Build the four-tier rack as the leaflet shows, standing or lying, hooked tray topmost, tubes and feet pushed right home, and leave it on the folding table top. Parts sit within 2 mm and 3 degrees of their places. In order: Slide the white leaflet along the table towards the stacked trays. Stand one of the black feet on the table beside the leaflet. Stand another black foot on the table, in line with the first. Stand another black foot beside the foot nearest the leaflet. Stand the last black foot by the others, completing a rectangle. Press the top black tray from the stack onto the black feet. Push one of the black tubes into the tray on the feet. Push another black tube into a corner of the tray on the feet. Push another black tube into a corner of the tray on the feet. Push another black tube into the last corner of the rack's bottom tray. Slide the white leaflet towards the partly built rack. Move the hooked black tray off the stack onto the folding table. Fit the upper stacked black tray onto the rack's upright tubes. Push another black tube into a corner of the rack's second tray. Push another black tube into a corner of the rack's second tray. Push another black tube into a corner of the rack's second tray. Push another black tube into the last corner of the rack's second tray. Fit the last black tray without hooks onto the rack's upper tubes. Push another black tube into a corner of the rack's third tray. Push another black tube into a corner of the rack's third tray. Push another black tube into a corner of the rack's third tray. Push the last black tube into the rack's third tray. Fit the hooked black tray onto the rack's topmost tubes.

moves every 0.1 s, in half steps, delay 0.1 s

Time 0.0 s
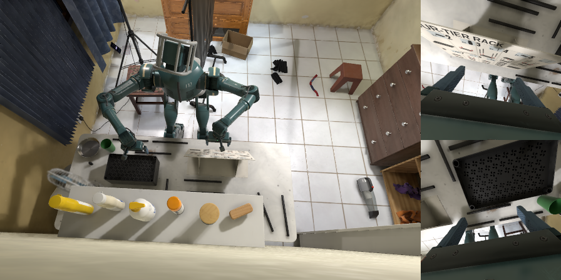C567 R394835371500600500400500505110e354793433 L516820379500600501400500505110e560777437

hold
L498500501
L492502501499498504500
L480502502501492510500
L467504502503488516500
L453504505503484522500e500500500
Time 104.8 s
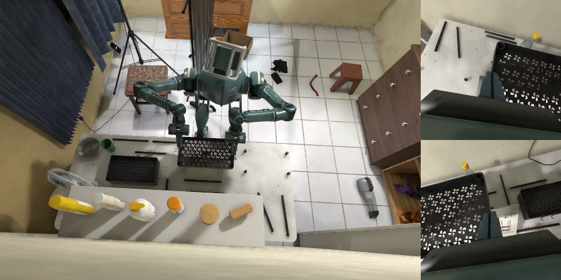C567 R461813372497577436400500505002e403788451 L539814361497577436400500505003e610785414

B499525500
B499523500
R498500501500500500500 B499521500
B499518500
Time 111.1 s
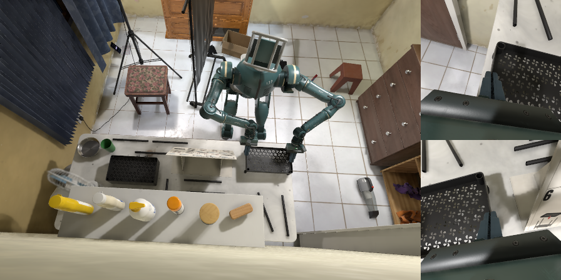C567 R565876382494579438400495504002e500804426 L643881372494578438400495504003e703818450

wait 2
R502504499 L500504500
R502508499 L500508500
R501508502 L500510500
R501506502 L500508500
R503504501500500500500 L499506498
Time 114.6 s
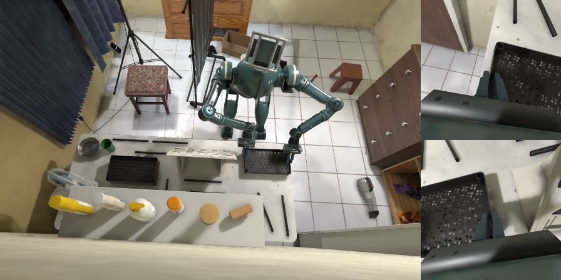C567 R564885382498576435400500503013e498811426 L641886372497576435400500504016e701821447

hold
hold
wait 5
R497502499
hold
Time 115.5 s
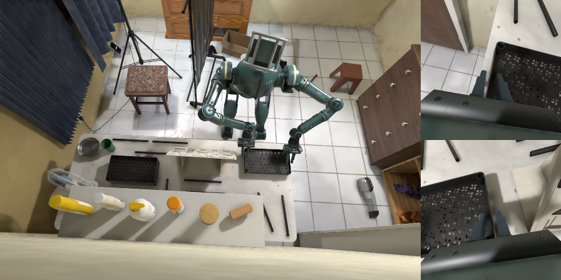C567 R564885382498576435400500503022e498811426 L641886372497576435400500504022e701821447

hold
R501492502 L501494502
R501460508e495470504 L501460508
R501428515500502500500e494448508 L505428515500498500500
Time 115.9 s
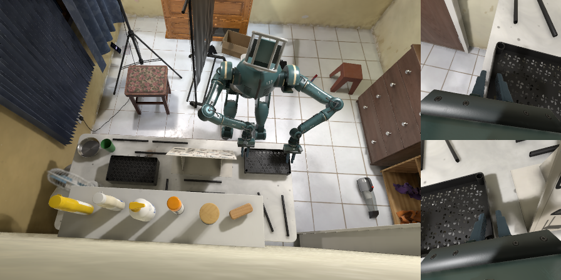C567 R563884383498576435400500503022e498811426 L641885372497576435400500504022e702821447

R502432518506504498500 L520432517502490506500
R505454515512506498510 L540458514506480511500
R507466515516506499500 L563476511507472515500
R509474516519508500500e502490499 L580488512508468516500e528492552
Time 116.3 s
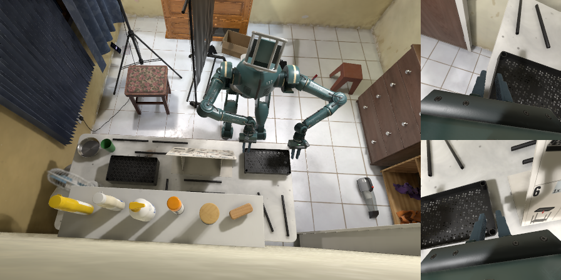C567 R564870386497580440400501506026e496802428 L647872376500577436400494493022e706816453

R510480518521510499500e510484499 L592496512506466519500e528494558
R510484518520510498500e515480499 L597502513506466519500e526498561
R511486515520508498500 L597506514508468516500
R509488516520508498500 L599506512508468516500
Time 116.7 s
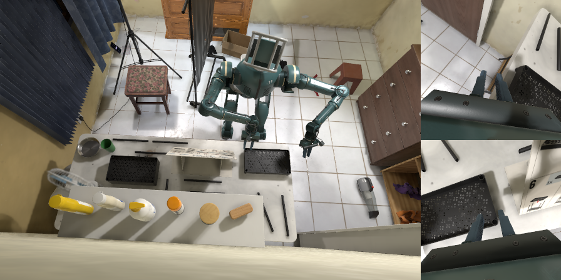C567 R566866390495588453401501513032e498799428 L668871378504581441407481467022e712815466

R510490518520510498500 L599508512508468518500
R512490517520510498500 L601508513508468518500
R512490517521508499500 L601508513508468516500
R511490515520508498500 L599510512508466516500
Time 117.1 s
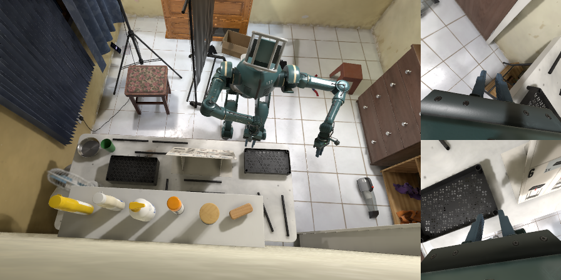C567 R569863394494594467402500520032e501798427 L690873381507585448421472445022e715816477

R511492515520510498500 L598512510508466516500
R511494515518510498500 L596512511506468517500
R511494515518508498500 L594510511506468517500
R509492516520508498500 L590510513508468516500
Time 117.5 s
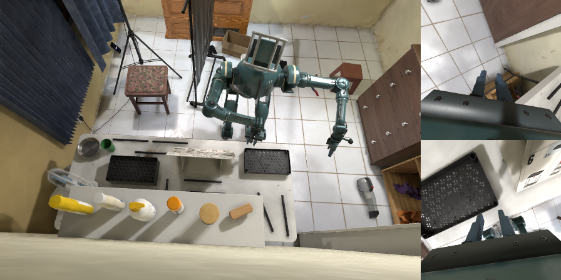C567 R571862397493598482404498527032e503799426 L712875383507589454442466426022e716816482

R509494514518508498500 L577510511508470516500
R508496512516508499500 L566508508507472515500
R507496508513506500500 L544506505504478511500
R501498504508504499500 L524504503502484508500
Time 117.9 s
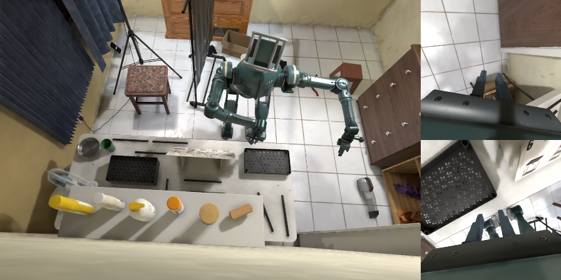C567 R573860400494600496405496532032e506800425 L728877385506592460464465413022e716817481

R501500502
R500500500502500499500
L500500500
hold
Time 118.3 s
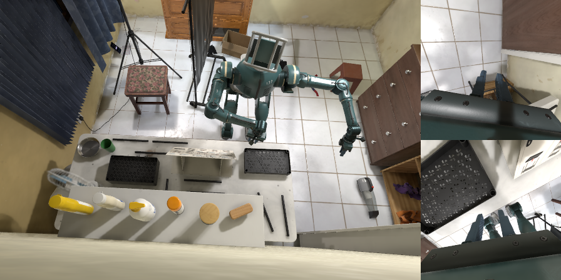C567 R573860400495600499406495533032e506801425 L730878385506592461470465412022e715817480

hold
B502499495
B505498487
B509498477
B512497468
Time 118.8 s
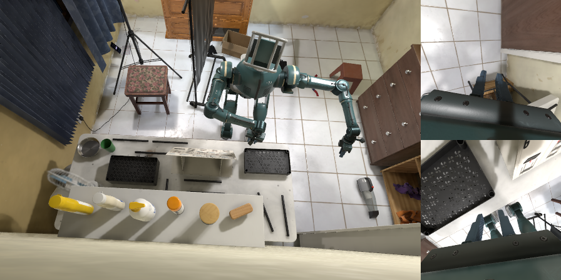C567 R571860400494600499406495535032e504801425 L727878382505592461468465412022e715817477

B515496460
B517495453
B520494445
B523493439
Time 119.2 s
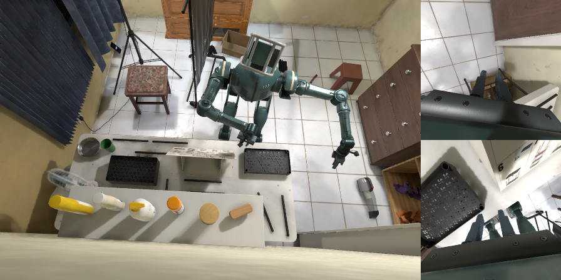C567 R556860395494600500411495546032e493801429 L709878360500592461458465417022e708817455

B525493433
B526492429
B527492425
B528491422
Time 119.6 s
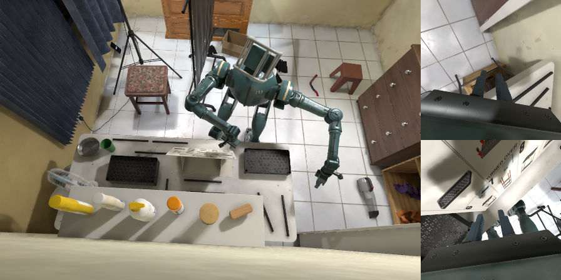C567 R530860392495600501422495563032e475801438 L672878327492592462442465427022e690817420

B529491420
B530491420
B529491421
B528491422
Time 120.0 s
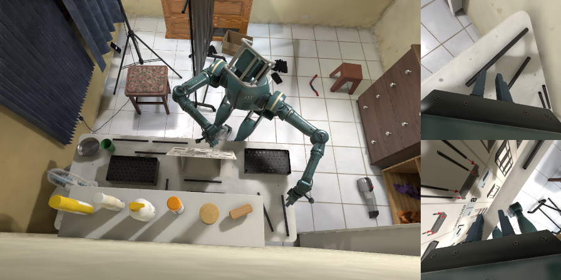C567 R498860396495600502440495580032e456801454 L620878298484592465426465443022e660817385

B527491426
B526492430
B524493435
B522494440
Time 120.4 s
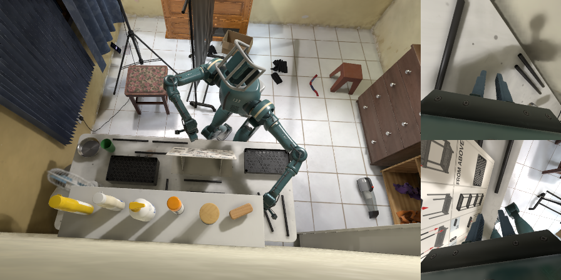C567 R469860407496600503460495591032e442801473 L566878283476592470415465462022e625817358

B520494446
B517495454
B514496463
B511498471
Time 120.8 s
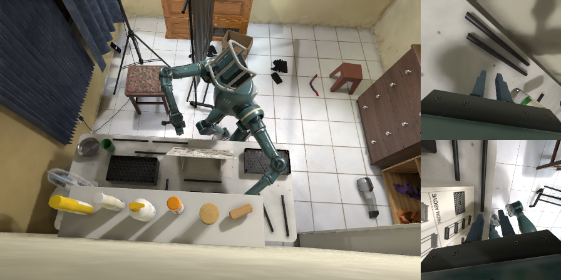C567 R451860419496600504475495597032e434801489 L525878280471592474409465476022e596817345

B507498479
B504499488
hold
hold
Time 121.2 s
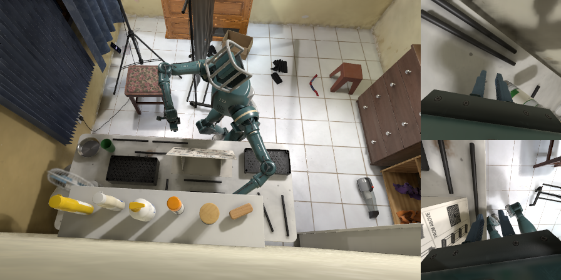C567 R444860425497600504482495598032e432801495 L509878281470592476408465483022e583817341

hold
hold
hold
hold
R501502497500502494500 L499500498505492503500
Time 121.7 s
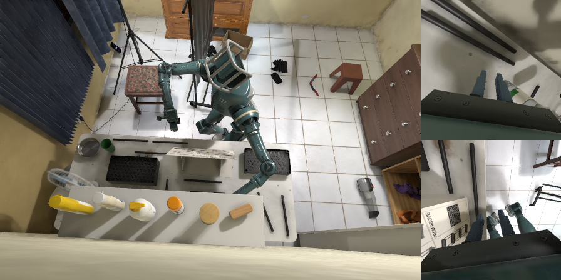C567 R444860424496600504482495598032e432801495 L509878281469592476408465483022e584817341

R503506495501504489500 L501500496510482505500
R502510493501506485500 L500498494513476506500
R503512491500506481500 L499498492513472508500
R503514489499506479500 L501498489515470508500
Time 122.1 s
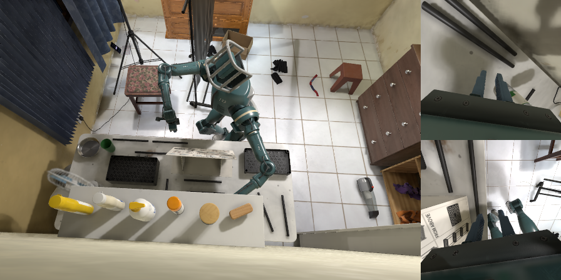C567 R444861423504600505484496599032e432803494 L509877280469592478412463470022e583817340

R503516489500506481500 L501498489515470508500
R503516489500506481500 L500498487516470510500
R504516486500506481500 L500498487516470510500
R502516487500506481500 L500500487515470508500
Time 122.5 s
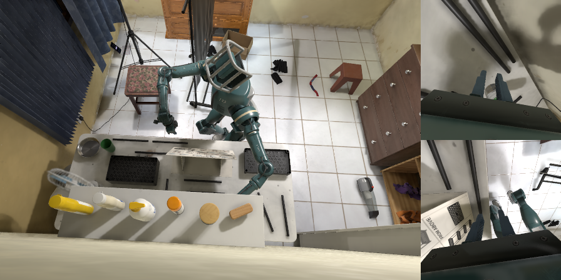C567 R445865421519598504488498599032e432808493 L509877278467593482424463447022e580817339

R502518487500506481500 L500500487515470508500
R502518487500508481500 L500500487516470510500
R502518487500508481500 L500502487516470510500
R502520487499506479500 L500502487515472508500
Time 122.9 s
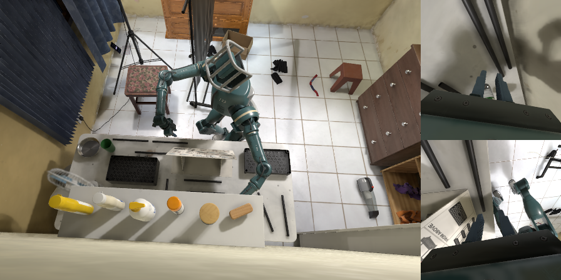C567 R445869418533594503493499600032e432814490 L509877275465593485441466427022e577817339

R502522487499506479500 L499502485515472508500
R502522487500506481500 L499506485515470508500
R502524487500506481500 L500508487515470508500
R502528487500506481500 L498510488516470510500
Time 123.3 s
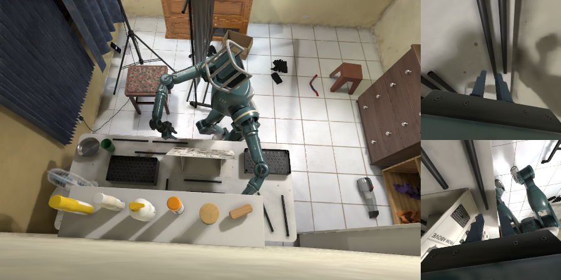C567 R445873415548588501498500600032e433821488 L509878272462592488461473412022e574818338

R502530487500506481500 L498514488516470510500
R503534489499506484500 L501520489515472508500
R503536491499506485500 L499524492513476506500
R501530496501504489500 L501524496508482506500
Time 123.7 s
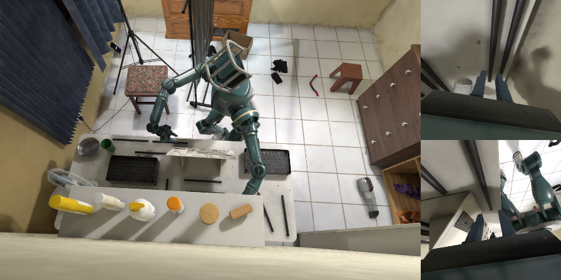C567 R446880412560580498503500600032e436828484 L509881269459591491484483403022e571819337

R501520497500502494500 L499522498505488503500
R500512500 L499516498503494501500
R500506500 L500508500503498501500
hold
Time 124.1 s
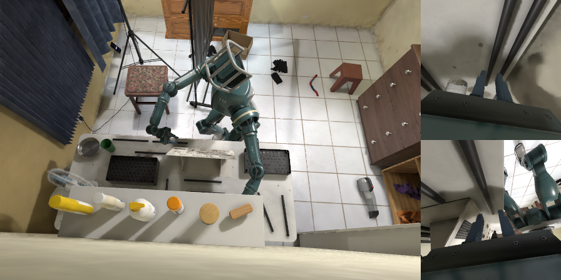C567 R446885411564577497505500600032e437832482 L509885269457590491494487401022e569821337

L500500500
hold
hold
hold
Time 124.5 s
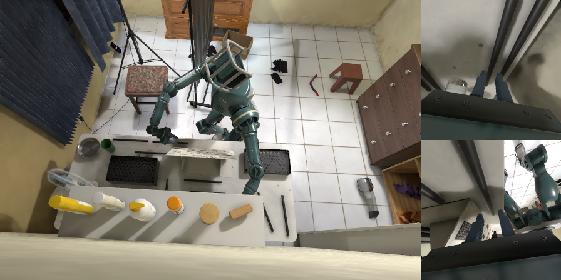C567 R446885411564577497505500600032e437832482 L509886269457590491495488401022e569821337

hold
hold
hold
R502500499
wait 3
R494516500500502500500e501500497 L503514497
R487530500 L507528496e492502501
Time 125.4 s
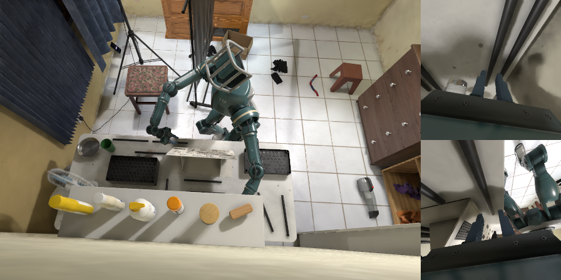C567 R446885411564577497505500600032e437832482 L509886269457590491495488401022e569821337

R489532499 L505532496
R497528499 L499526498
R500522500 L500522500
R500514500 L500514500
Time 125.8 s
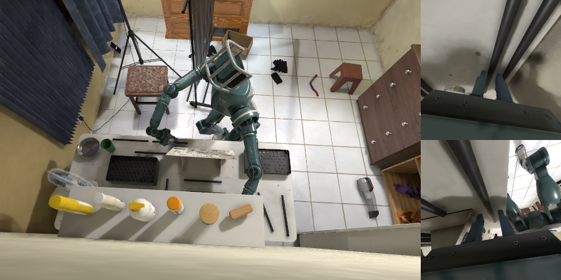C567 R445892411564577496506500600032e439834480 L510892268457590491494488401022e566823337

L500506500
R500502500
R500500500500502500468 L498502501500500500478
R500500500
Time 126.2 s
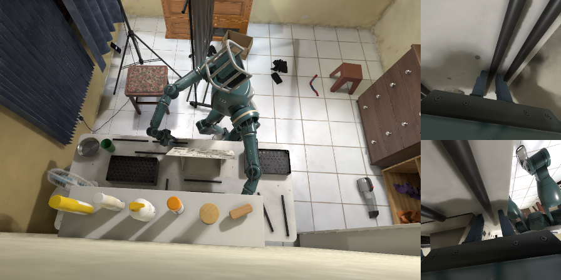C567 R445893411564577496506500600032e439835480 L510894268457590491495488401022e566824337

hold
hold
hold
hold
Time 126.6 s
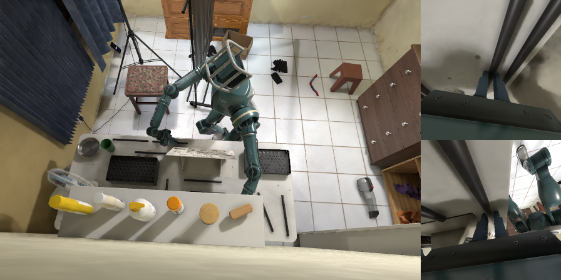C567 R445893411564577496506500600014e439835480 L510894268457590491495488401013e566824337

R500498500 L500498500
R500490500 L500490500
R500482500 L502482499
R500486500 L502486499
L500494500
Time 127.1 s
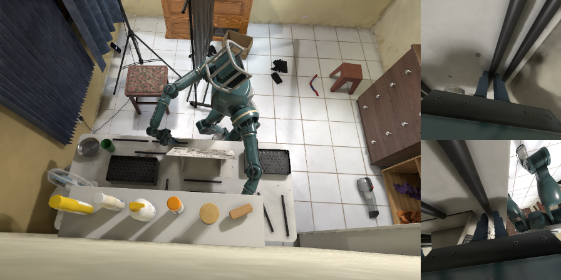C567 R445891411564577496506500600013e439834481 L510892268457590491495488401013e567823337

hold
hold
R500472500 L500472500
R500446500500498500500 L503448501497500499500
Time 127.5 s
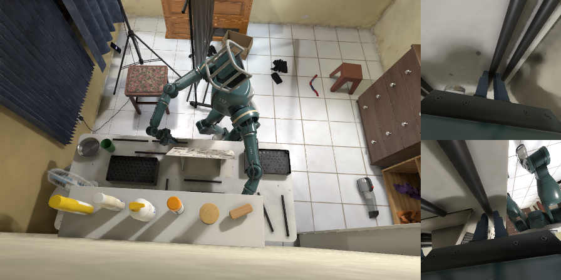C567 R445891411564577496506500600013e438834481 L510891268457590491495488401013e567822337

R501448504500496506500 L517448513493508498500
R502464508500496513500 L532466527487516498500
R506470511497496516500 L548474543482522497500
R507472515495494518500e482466529 L554476556478526497500
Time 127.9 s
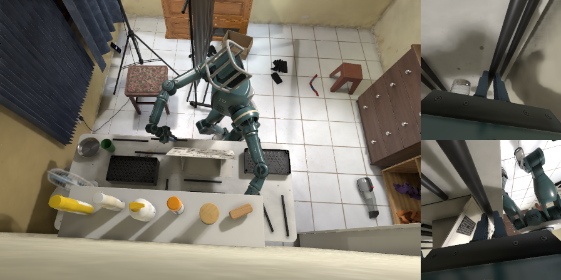C567 R445881412560580497504500600013e436828484 L513881271457590489489482402013e577818339

R510474518495494518500 L553478560478528497500
R510474518498494520500 L546482558480528496500
R508476518498494520500 L539484555480528496500e571496544
R509476520498494520500 L532484553478528497500e560500543
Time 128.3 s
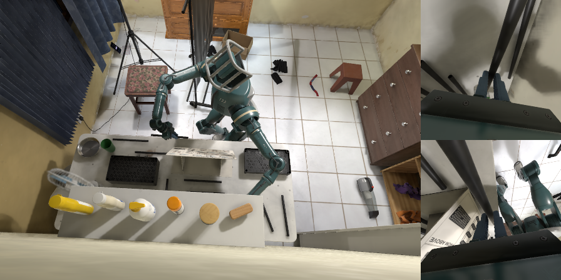C567 R447875416548588497500504600013e432821491 L525876283457588482469467411013e598815348

R511476520498494520500 L522484548478528497500
R510476518496494520500 L512486544480528496500
R510478518496494520500 L505488541480528496500
R511478520498494520500 L497486537478528497500
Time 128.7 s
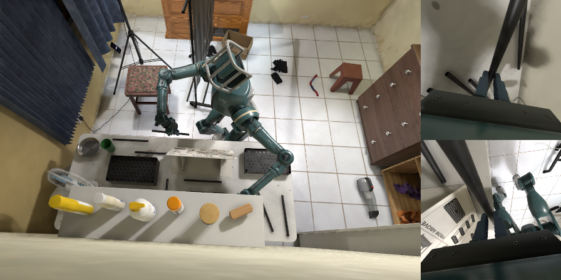C567 R449869420534594497494505600013e430815496 L530873294455586476451454427013e610814356

R511478520498494520500 L487486532478526497500
R510478518498494520500e500464513 L480486528480526496500
R510480518497492518500 L471486522478528497500
R510478518497492518500 L464488518478528497500
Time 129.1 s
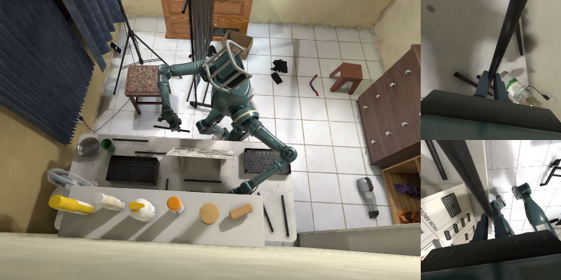C567 R452865424519598496489506599013e430808499 L528870302452583472436445447013e614813361

R510480518498494520500 L454490515478526497500
R510480518496494520500 L446488509478526497500
R508480516496494520500 L439488505478528497500
R507480515498494520500 L433488501478528497500
